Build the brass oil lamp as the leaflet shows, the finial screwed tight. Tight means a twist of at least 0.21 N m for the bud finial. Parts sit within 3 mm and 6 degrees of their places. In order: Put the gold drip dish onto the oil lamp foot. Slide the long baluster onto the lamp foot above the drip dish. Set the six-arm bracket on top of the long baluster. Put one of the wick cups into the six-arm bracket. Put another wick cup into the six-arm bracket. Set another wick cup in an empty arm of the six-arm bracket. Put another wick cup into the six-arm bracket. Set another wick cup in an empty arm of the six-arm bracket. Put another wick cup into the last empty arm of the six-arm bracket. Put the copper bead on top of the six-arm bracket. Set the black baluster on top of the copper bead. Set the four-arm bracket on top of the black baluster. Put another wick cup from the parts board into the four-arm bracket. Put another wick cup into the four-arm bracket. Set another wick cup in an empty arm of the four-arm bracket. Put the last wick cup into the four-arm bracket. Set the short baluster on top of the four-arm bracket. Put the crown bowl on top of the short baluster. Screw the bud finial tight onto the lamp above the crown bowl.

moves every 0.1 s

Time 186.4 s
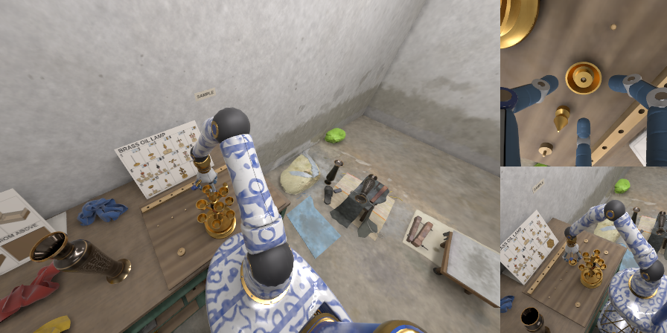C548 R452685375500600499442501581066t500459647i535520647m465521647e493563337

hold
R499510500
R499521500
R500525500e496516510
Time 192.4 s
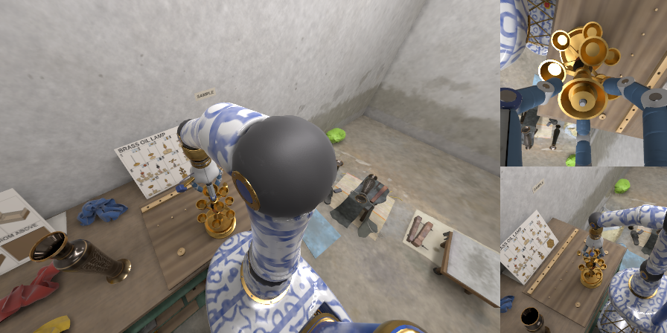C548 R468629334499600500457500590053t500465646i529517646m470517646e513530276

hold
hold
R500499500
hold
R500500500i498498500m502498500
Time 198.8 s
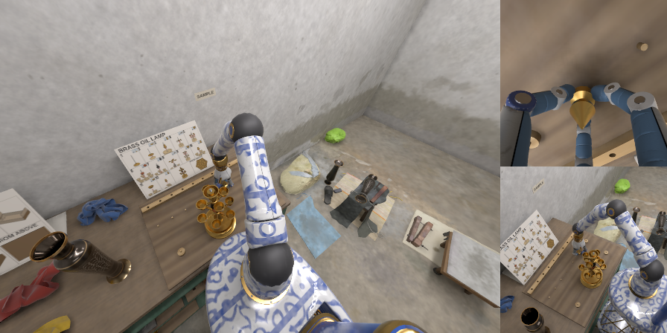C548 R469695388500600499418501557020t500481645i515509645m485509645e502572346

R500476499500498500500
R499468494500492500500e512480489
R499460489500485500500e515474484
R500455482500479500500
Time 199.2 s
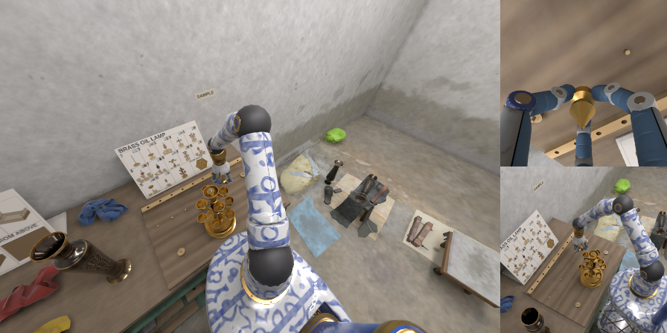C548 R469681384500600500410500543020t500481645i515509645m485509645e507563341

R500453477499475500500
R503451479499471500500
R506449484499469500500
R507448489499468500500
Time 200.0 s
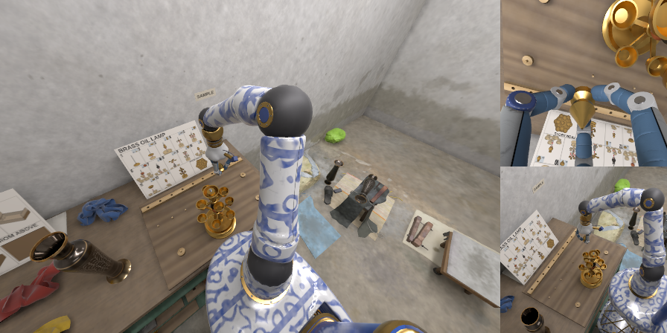C548 R472641370500600501409500458020t500481645i515509645m485509645e520540315

R498462461499467500500
R497465458499468500500
R496467456499469500500
R495470454499471499500
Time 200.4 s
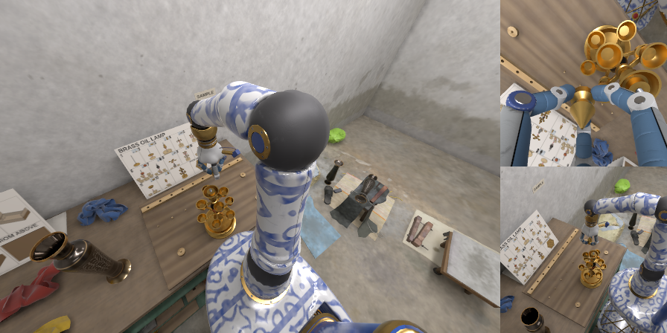C548 R471625352499600501438501421020t500481645i515509645m485509645e517532291

R494474455498475499500
R494480462498480500500i484489490m516489490e464504439
R496486471499486501500
R498493484499493500500
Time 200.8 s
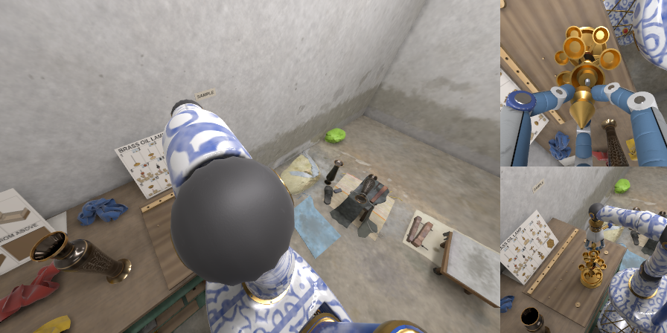C548 R469616335500600501466501406020t500481645i515509645m485509645e502532264

hold
hold
R500499500
R500500499
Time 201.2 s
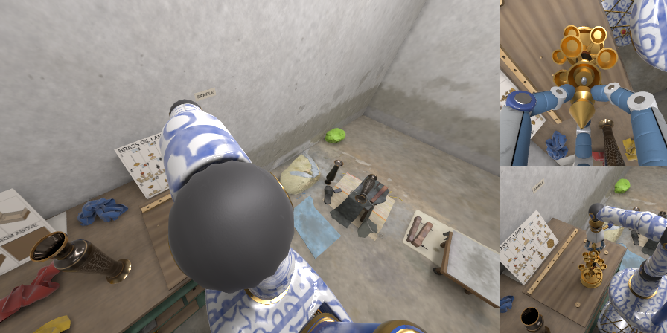C548 R469616334500600500466500406020t500481645i515509645m485509645e502532263

R500508499500500501500
R500515499501500501500
R500516499
R500515499
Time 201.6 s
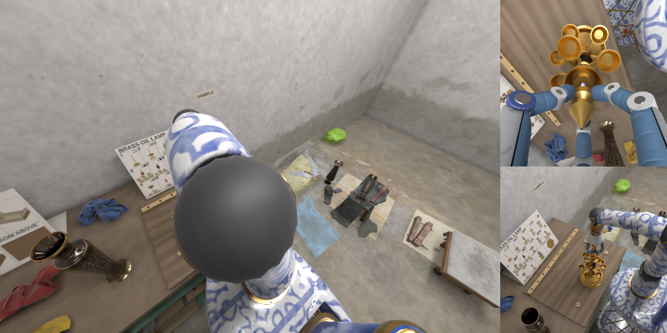C548 R469622334499600501466501406020t500481645i515509645m485509645e503532264

R501513500
R500511500
R500506500
hold
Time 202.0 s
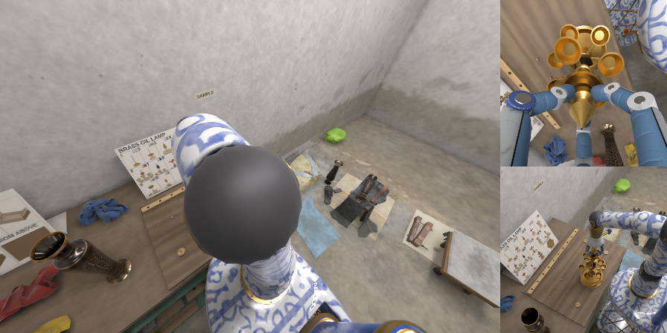C548 R469626334499600501466501406020t500481645i515509645m485509645e504532267

hold
R500500500500511500500t500522488i476484483m525485483e494502496
R500500500500525500500t500524486i473482479m528483479
R500500500500539500500t500524486e485504492
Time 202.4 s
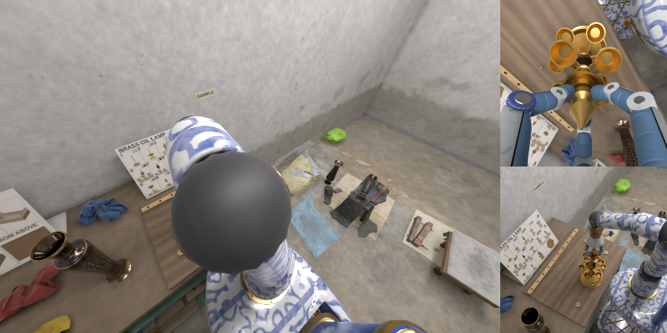C548 R469626334499600501444501417019t500481645i515508644m486509644e502532265

R500500500500549500500
R500500500500554500500e472509487
R500500500500555500500
R500499500500555500500t500524486i472482479m527482479e463516486
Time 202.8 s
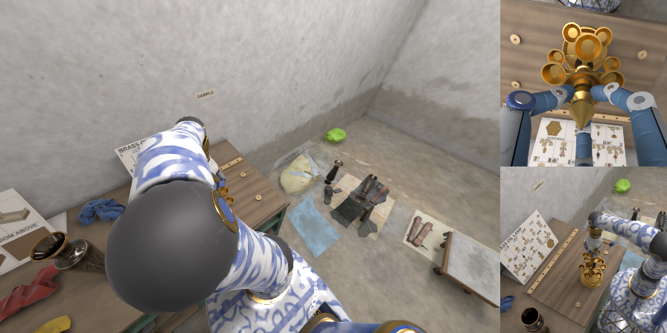C548 R469626334500600501404501474019t500481645i515508644m485509644e491536260

R500500500500555500500
R500500500500555500500e461521489
R501500500500555500500
R501500500500555500500e462526494
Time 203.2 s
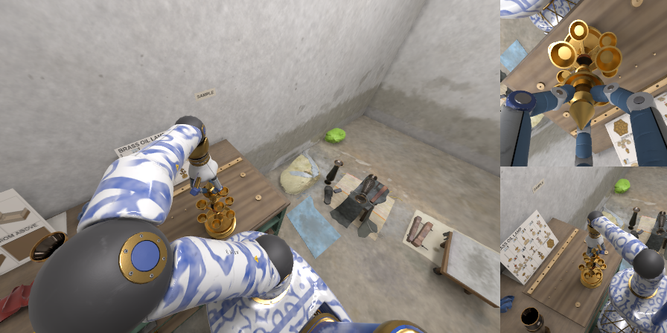C548 R469626334501600500421501562019t500481645i514509644m485509644e474545255

R501500500500555500500
R501500500500555500500e466528499
R501500500500555500500
R500500500500555500500e470529503
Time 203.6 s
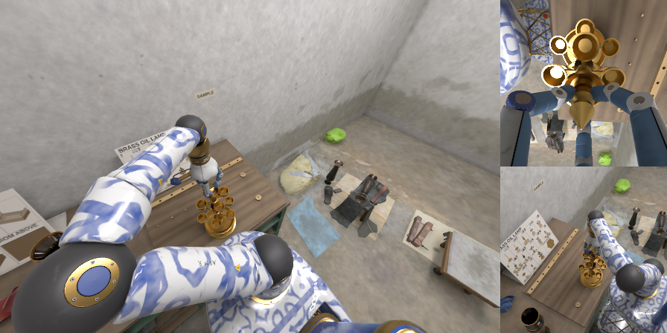C548 R469626334501600499482501598019t500481645i515509644m485509644e460556255

R501500499500555500500
R500500499500555500500e474530506
R500500499500555500500
R500500499500555500500e479530509
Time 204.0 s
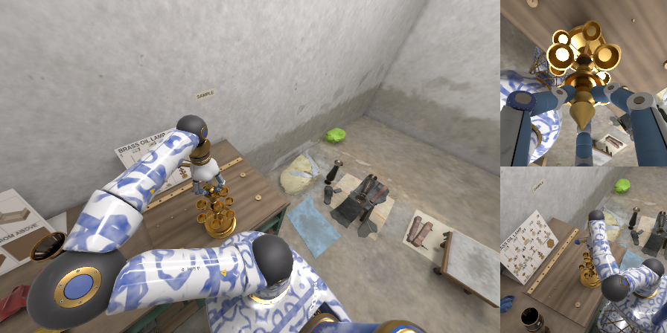C548 R469626334500600499561501579019t500481645i515509644m485509644e448569257

R500500499500555500500e487520507
R500500499500555500500e496506502
R500500499500555501500e499502501
R499499500500555500500e501499499
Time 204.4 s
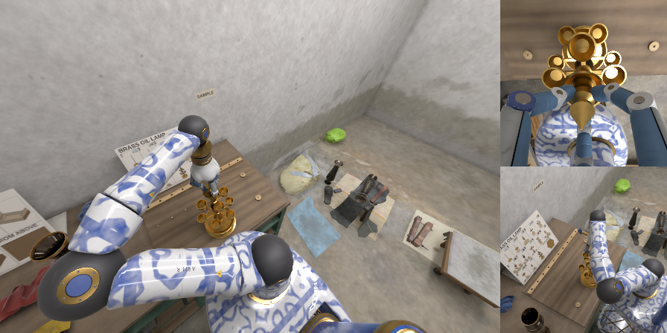C548 R469626334498600499600502508019t500481645i515509644m486509644e444575259

R499499500500555500500e502498498
R499499500500555500500i473482479m527481479e501499497
R499499500500553500500e500500498
R499499500500543500500e500500498
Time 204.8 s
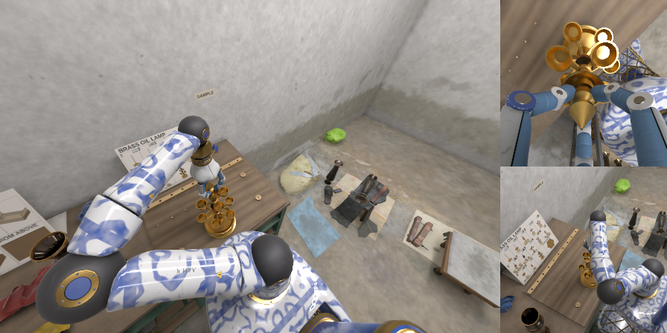C548 R469626334498600500568501427019t500481645i515509645m485509644e445575258

R499499500500531500500
R499499500500517500500
hold
hold
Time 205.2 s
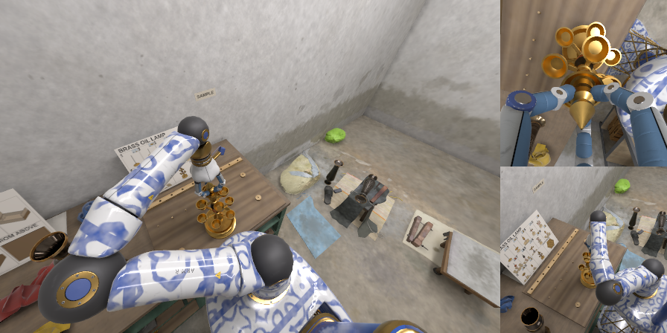C548 R469626334498600500550501414019t500481645i515509645m486509644e444576258

R500500501500498500500t500519490i479486486m521485486
R500500501500495500500t500507497i492495496m508494496
R499499500500487500500t500499500i501500500m500501500
R499500500500476500500t500499500i501500500m500501500
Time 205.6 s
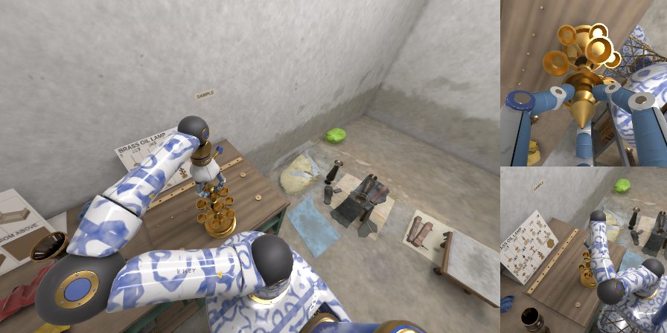C548 R469626334498600500562501421023t500479645i516511645m484510645e445575258

R500500500501462500500t500498500i501500500m499501500e514480493
R500499500501451500500t500498500i501500500m498501500
R500499500500447499500t500498500i502499500
R499500500500447499500i501498499e524473495
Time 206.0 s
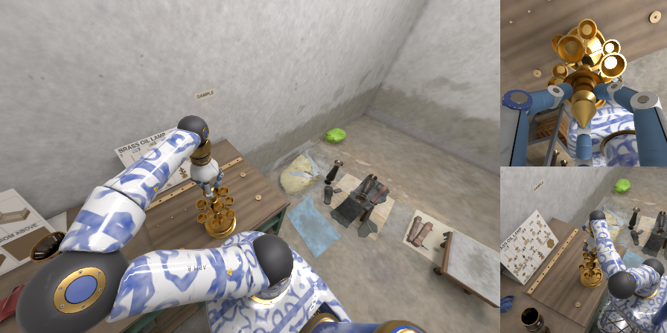C548 R469626334499600499598501482027t500477645i518511645m482511645e453564255

R499500500501446500500t500500499
R500499500501446500500i500499499e527473497
R501499500501447500500t500501500
R500500500501447500500
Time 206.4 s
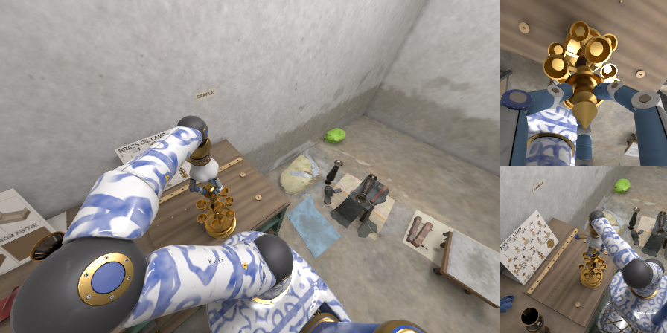C548 R469626334499600500586501550027t500477645i519511645m482511645e465552254

R500499500500447500500i499500500e533475504
R500499500500447500500
R500500500500447500500e534478509
R500500500500446500500
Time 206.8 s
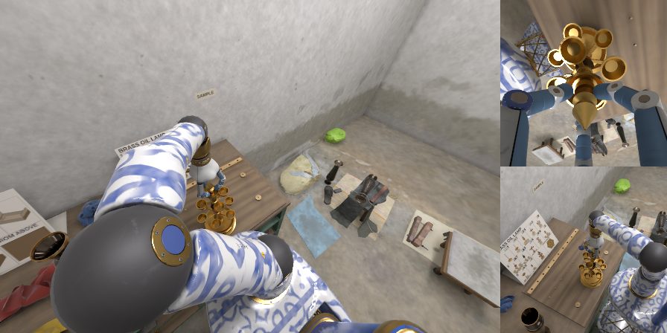C548 R469626334499600499523501597027t500478645i519511645m481511645e480541257

R500499501500447500500m501500499e535483512
R500499500500447500500
R500500500500447500500
R500500500500447500500e528490514
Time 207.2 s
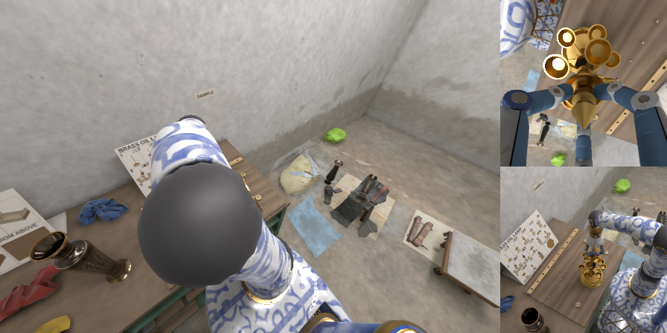C548 R469626334500600499446500584027t500478645i518511645m481511645e496534263

R500500500500447500500
R500500499500447500500
R500500500500446500500e514496508
R500500500500447500500m501500500
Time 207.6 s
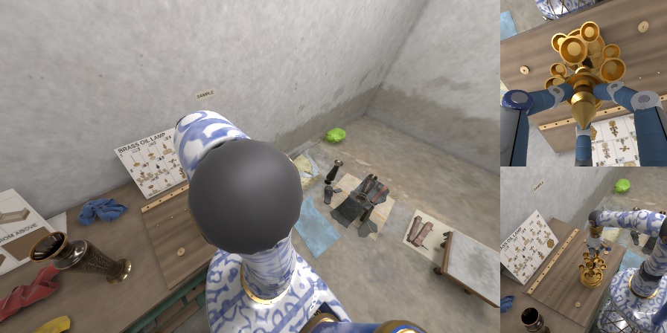C548 R469626334500600500400500509027t500478645i518511645m482511645e504531268

R500500500500447500500
R500499500500446500500t500499502i501500502m498500502
R500499500500447500500t500501502i499499502m500499502
R500500499500449500500t500503501m501499501
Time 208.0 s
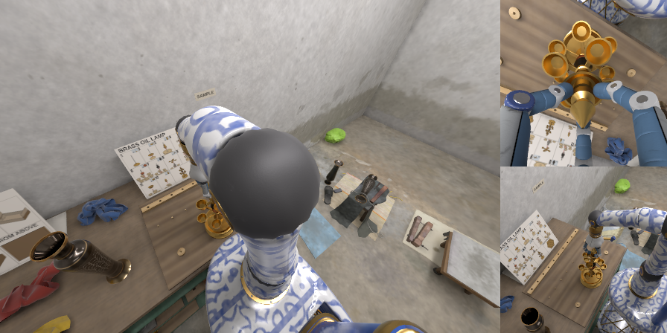C548 R469626334500600499424500435027t500478647i518511647m481511646e508531271

R500500500500457500500t500506498i493496497m506496498
R500500500501471500500t500518491i478487487m522487487e499500498
R500500500501495500500t500527484i468482476m532482477
R499499500500519500500t500523487i473484480m527485481
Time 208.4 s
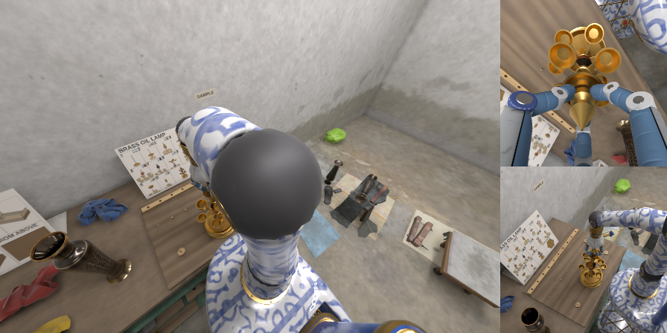C548 R469626334500600500444500417020t500481645i515508645m484509645e509531271

R499499500500539500500t500520489i475487484m524486484
R499499500500551500500t500517492i479490488m520488488e494501496
R500499500500556500500t500518491i477489486m521487486
R500499500500557500500t500517492i478490487m521488487
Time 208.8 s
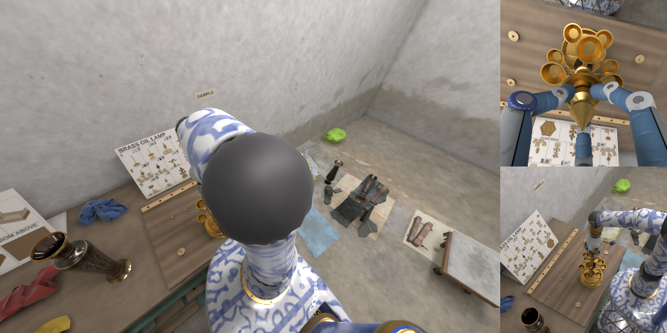C548 R469626334500600500402500478020t500481646i516508645m484509645e507531270

R500499500500557500500i479490488m520488488e490502493
R500499500500557500500
R500499500500556500500t500515493i480490489m519488489
R501499500500556500500i482491489m518489489e480505488
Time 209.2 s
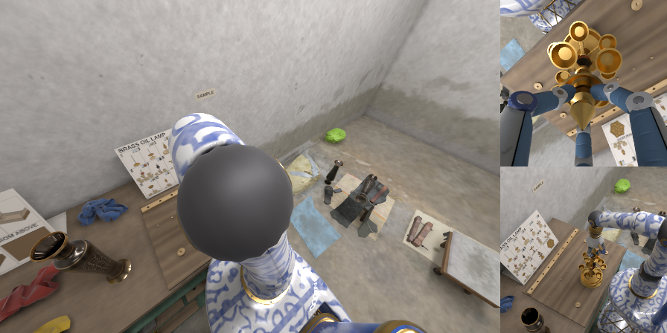C548 R469626334500600500419500559020t500481646i516508646m484509646e502532267

R501499500500557500500t500514494i482492490m517489490
R500499500500556500500t500513494i483492490m516489490e470510484
R501499500500556500500t500512494i484492491m515490491
R500499499500557500500t500511495i485492492m514490492e463517483
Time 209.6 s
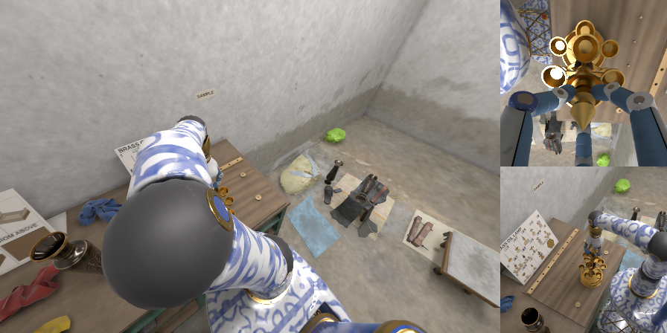C548 R469626334500600499492500600021t500482646i516509646m484510646e490536261

R501499499500556500500i485493492m514491492
R501499499500556500500t500510495m513491492e461522487
R501499499500556500500i486493493
R500499499500557500500
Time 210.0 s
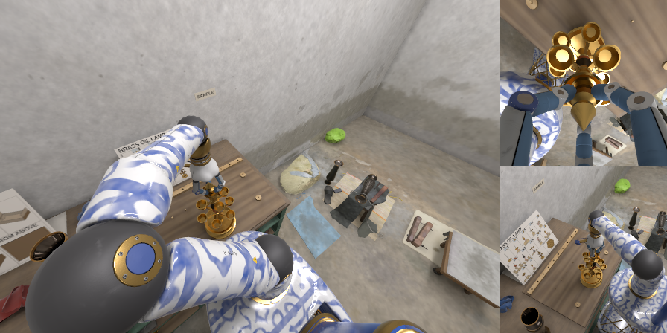C548 R469626334499600500561501579021t500482646i516509646m484510646e473545255

R500499499500557500500i485493492m514490492e463529494
R500499499500556500500t500511495i484492491m515489491
R500499499500556500500e467531499
R500499499500556500500t500512495i483492491
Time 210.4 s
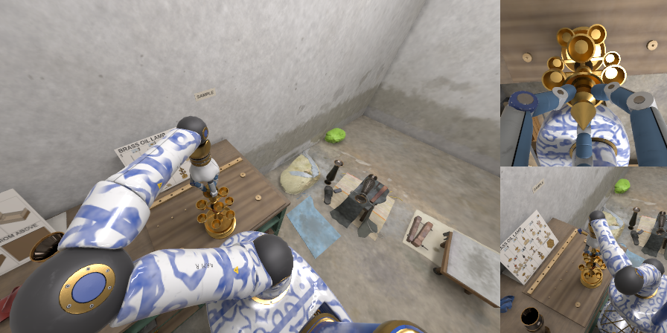C548 R469626334499600500600501495021t500482646i516509646m484510645e458558254

R500499499500556500500e472533504
R500499499500556500500
R500499499499557500500
R500500499499556500500t500510495i484493492m513490492e484522507
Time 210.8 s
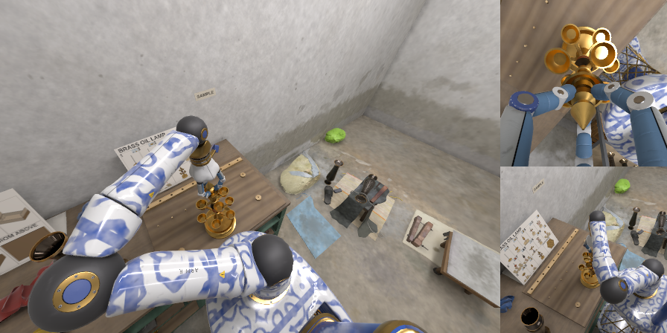C548 R469626334500600500562500422021t500481646i516509646m484510645e447571256

R499499499500557500500i485494493m513490493e488518506
R499499499500555500500m512491493e492513504
R499500500500544500500e496506502
R499499500500532500500
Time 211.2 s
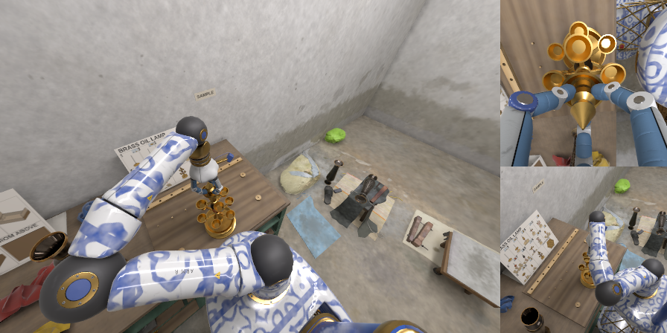C548 R469626334500600501500501400021t500481646i516509646m484510645e443577258

R499499500500517500500i484494492
R499499500500506500500t500511495m513490492
hold
hold
